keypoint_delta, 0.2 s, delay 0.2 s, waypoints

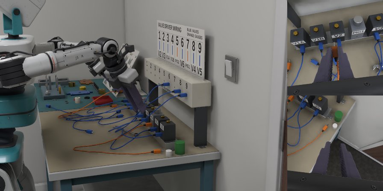R -22 406 1444, 39 86 32, 64 0 -77, 23. L -134 473 2034, 61 78 15, 24 0 -97, 13. Base. Camera 626, 0 24 97, 100 2 0

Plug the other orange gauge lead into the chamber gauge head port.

R500500500500500500500500500 L530524429497499508505499483 B500500500
